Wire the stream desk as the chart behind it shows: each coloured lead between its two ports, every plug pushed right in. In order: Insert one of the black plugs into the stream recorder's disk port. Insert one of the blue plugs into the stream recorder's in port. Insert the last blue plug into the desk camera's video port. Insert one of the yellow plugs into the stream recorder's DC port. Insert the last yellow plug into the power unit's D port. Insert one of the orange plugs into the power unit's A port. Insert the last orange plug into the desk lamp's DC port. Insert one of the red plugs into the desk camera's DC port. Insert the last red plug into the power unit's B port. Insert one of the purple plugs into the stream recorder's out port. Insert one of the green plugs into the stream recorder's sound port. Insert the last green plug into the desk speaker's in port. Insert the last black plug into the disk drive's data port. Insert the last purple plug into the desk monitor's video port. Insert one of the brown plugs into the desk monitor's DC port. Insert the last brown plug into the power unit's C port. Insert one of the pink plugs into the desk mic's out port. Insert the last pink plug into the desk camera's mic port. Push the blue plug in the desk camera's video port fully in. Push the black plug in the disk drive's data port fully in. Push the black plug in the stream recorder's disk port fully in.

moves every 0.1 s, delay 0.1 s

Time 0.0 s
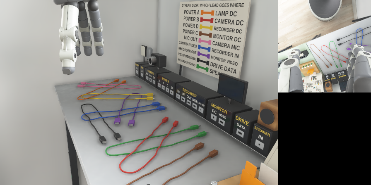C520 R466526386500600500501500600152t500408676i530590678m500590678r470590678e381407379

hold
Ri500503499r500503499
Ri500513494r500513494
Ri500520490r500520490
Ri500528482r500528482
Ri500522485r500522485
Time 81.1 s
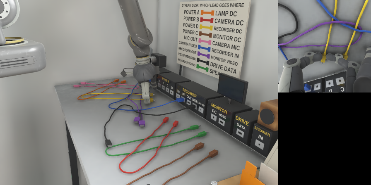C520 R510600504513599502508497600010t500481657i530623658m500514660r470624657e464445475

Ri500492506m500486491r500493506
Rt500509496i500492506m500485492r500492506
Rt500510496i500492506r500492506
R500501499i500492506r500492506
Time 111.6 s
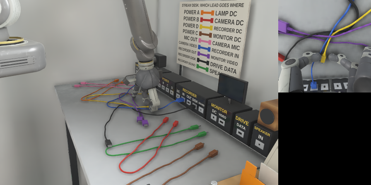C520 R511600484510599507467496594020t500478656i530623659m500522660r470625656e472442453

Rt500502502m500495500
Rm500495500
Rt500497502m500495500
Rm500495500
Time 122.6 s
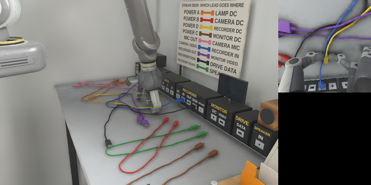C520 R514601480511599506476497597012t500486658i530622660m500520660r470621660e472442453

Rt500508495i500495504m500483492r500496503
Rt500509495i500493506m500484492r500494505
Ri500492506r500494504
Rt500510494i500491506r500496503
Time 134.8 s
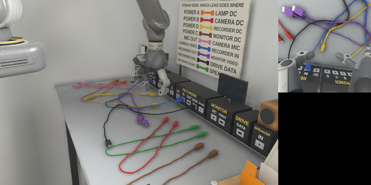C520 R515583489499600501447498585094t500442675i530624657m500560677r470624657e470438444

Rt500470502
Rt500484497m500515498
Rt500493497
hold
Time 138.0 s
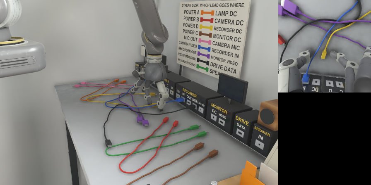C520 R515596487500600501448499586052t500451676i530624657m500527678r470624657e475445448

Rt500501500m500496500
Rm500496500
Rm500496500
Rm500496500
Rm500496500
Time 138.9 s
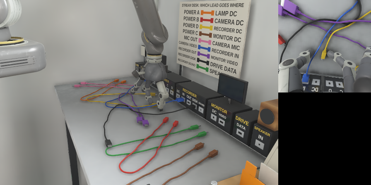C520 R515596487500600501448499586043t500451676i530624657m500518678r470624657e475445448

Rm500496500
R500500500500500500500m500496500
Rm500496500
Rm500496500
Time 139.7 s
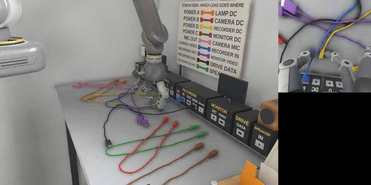C520 R515596487500600501448500586034t500452676i530624657m500509678r470624657e475445448

Rt500515500m500533499
Rm500536498
Rt500509500m500517499
Rt500506500m500500501
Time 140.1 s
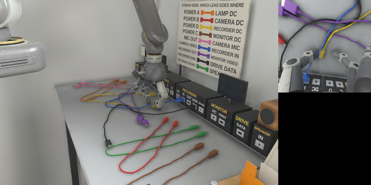C520 R515596487500600501448500586053t500464676i530624657m500541677r470624657e475445448

R500499501501500501500m500492501
R501496502t500502499m500492501
R504490502501500501500t500498500
R505485503t500496500
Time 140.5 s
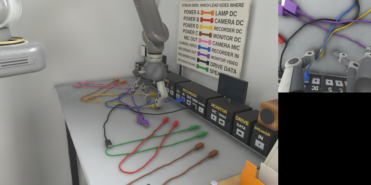C520 R516593488499600502448498586044t500468676i530624657m500535678r470624657e475444447

R506483503
R506483502t500497500
R504487502500500501500t500497500
R502492502
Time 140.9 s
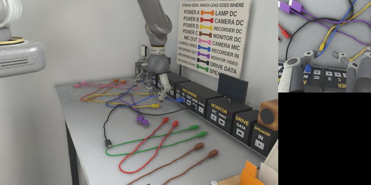C520 R518586489498600502448498585047t500464676i530624657m500535678r470624657e473441445

hold
hold
Rt500502500m500499500
Rt500510500m500490500
Rt500512500m500488500
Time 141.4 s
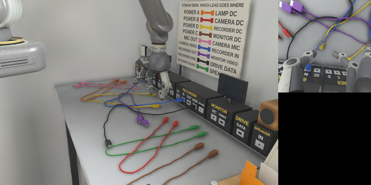C520 R518586489498600502448497586048t500463676i530624657m500534678r470624657e473441445

Rt500512500m500488500
Rt500512500m500488500
Rt500502500m500499500
Rt500506498i500499501m500491497r500498501
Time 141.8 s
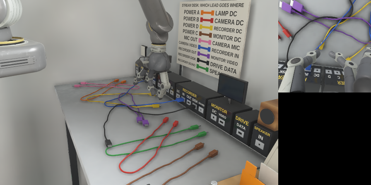C520 R518586489498600502448497586020t500477676i530624657m500520678r470624657e473441445

Rt500504500i500500499m500495500r500500499
Rm500496500r500501499
Rt500503501m500498502
Rt500501499i500503497m500497499r500501500
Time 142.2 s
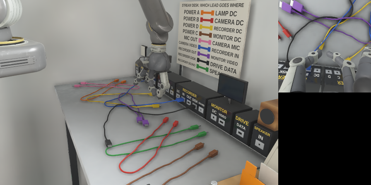C520 R518586489498600502448497586011t500481676i530621661m500515678r470624657e473441445

Rt500508497i500502498m500487495r500495505
Rt500501500i500505495m500498500r500499501
Rt500505499i500503497m500494498r500498502
Rt500498502i500506495m500507503r500500499
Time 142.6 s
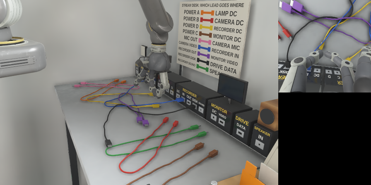C520 R518586489498600502448497586001t500485674i530619662m500509676r470623659e473441445

Rt500499501i500503497r500503497
hold
Ri500503497
hold
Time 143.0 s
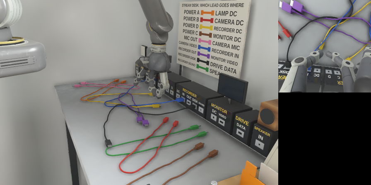C520 R518586489498600502448497586006t500484675i530621660m500514678r470621660e473441445

Rr500504496
R500500501500504500500r500504496
R499499502500509500500
R497498505500516500500
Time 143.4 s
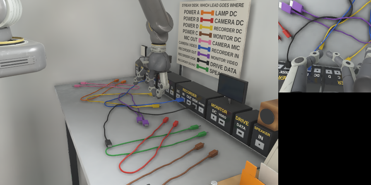C520 R518586490498600502452497588007t500484676i530624657m500514678r470622659e472441446

R496498507500524500500
R496498506500523500500
R496498504500516500500
R498499502500509500500
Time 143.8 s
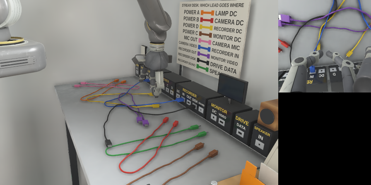C520 R516585492499600502482497598007t500484676i530624657m500514678r470622659e470439450

hold
hold
hold
R497499498500507500500
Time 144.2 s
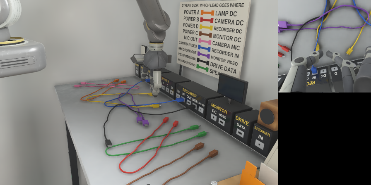C520 R516585493499600502487497599007t500484676i530624657m500514678r470622659e470439450

R493499496500515500500t500497500m500502500
R489498493500525500500
R486497490500534500500m500502500
R486496490500538500500
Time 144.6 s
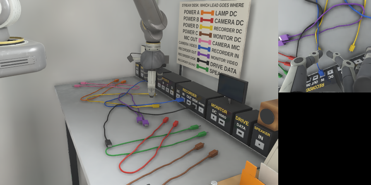C520 R512584490500600503525497597011t500481676i530624657m500516678r470622659e465434453

R486497491500538500500
R488497491500538500500
R489497491500539500500t500498500m500502500
R491497492500539501500
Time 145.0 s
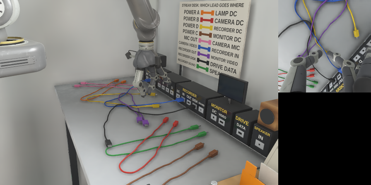C520 R507583486502600503571497571012t500481676i530624657m500517678r470622659e460431456

R492498494500538501500
R495498495499538500500
R497499495499538500500
R500499497500538500500
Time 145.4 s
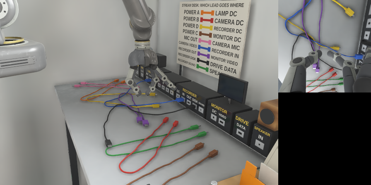C520 R504582483502600501598497518016t500479676i530624657m500518678r470622659e455428462

R504499498500538500500t500498500m500503500
R508500500500538501500
R511500502500539501500t500498500
R514501502500538500500m500501500
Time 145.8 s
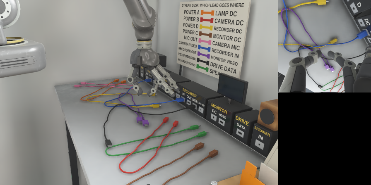C520 R507581483501600500587499451020t500478676i530624657m500521678r470622659e452430471

R516501503500538500500
R517502504500538500500
R516503504499536500500
R512505503499526500500
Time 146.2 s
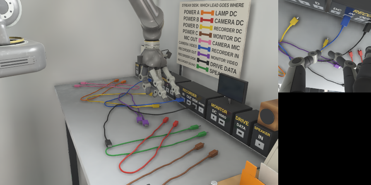C520 R514582484501600499545499411021t500477676i530624657m500521678r470622659e453436479

R507506501500516500500
R503504500500508499500
hold
hold
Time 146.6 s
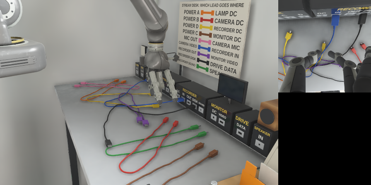C520 R516584485501600498530498405021t500477676i530624657m500521678r470622659e453438482

hold
R500499503500501500500
R499499509500503500500
R497499517500506500500
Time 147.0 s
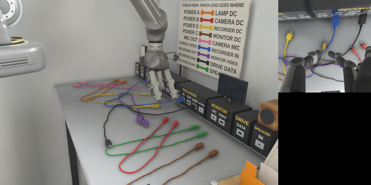C520 R516584486501600498529498404021t500477676i530624657m500521678r470622659e453438482

R497499524500509500500
R497499529500512500500
R495498534500514501500
R495497538500515500500
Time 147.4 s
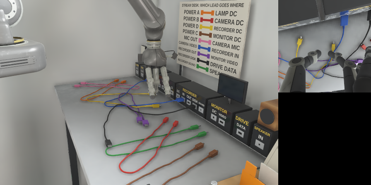C520 R514583499500600498510498401021t500477676i530624657m500521678r470622659e448441491

R495498541500516500500
R495498543500517500500
R495499542500517500500
R496503530500512500500
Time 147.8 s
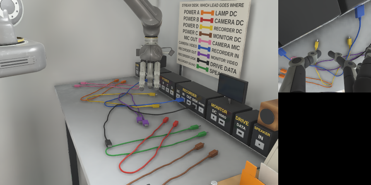C520 R512582518499600498484498401021t500477676i530624657m500521678r470622659e441447502

R498506516501506500500
R500504506501502500500
hold
hold
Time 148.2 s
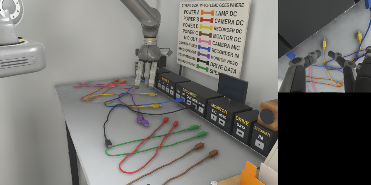C520 R512584522499600498478498402021t500477676i530624657m500521678r470622659e440450504

R501505500500500499500m500499500r500503497
R504511499500501499500t500503499i500499501m500494498r500502498
R506517498t500502500i500501500m500498500r500503497
R507520498500501500500t500504499i500499501m500494498r500502498
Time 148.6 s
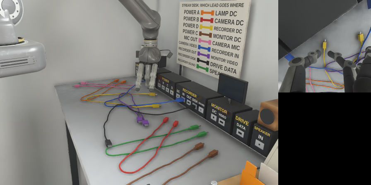C520 R513588522500600498478498403016t500478675i530624657m500518677r470621660e442453505

R505519498t500499501i500500499m500501501r500504496
R502516499t500500501r500505496
R500511500i500504497
R500507500
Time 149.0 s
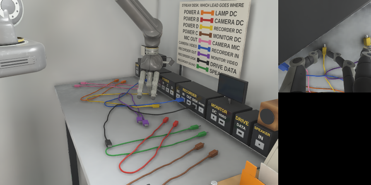C520 R514595522500600498477498403016t500479676i530620661m500518678r470622659e445458506

Ri500505496m500501500r500501499
R500503499500501500500t500499500
Rt500505500m500495500
Ri500499501
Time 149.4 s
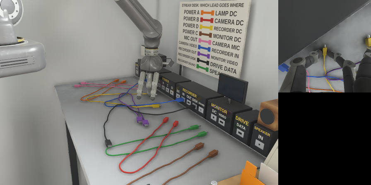C520 R514596522500600499476499403015t500480675i530624658m500518678r470625657e445458506

hold
Rt500499500m500499500
Rt500505498i500499501m500490496r500497502
Rt500512495i500495504m500480491r500494505
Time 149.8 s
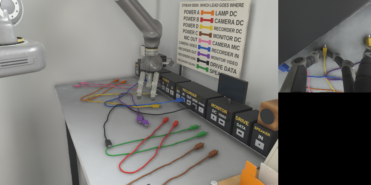C520 R514595522500600499476499403011t500482676i530624657m500516679r470625657e445458506

Rt500517492i500491507m500474487r500493506
Rt500517493i500492507r500492506
Ri500492506m500477489r500492506
Ri500492506r500492506
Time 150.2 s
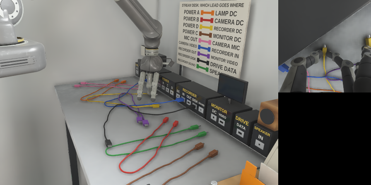C520 R514596522500600499476499403007t500483675i530615665m500513677r470615665e445458506

Ri500492505r500492505
Ri500492505r500492505
Ri500492505r500492505
Ri500492505r500492505
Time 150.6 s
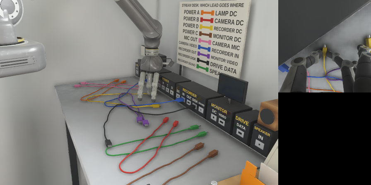C520 R514596522500600499476499403007t500483675i530606671m500513677r470606671e445458506

Rr500492505
hold
R499500498
R495499495499499500500
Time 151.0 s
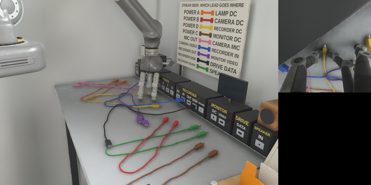C520 R514596522500600499476499403007t500483675i530600675m500513677r470599675e445458506

R490498492499496500500
R486496487500492500500e499484491
R485495480500488500500e501479486
R486497477500486500500
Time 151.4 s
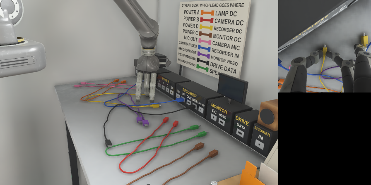C520 R509594516501600499488499401007t500483675i530600675m500513677r470598676e444451502

R487501480500486500500
R491503487499490501500
R496504494499496501500m500476488r500500499
R499504498500499500500t500514494i500502499m500478489r500503498
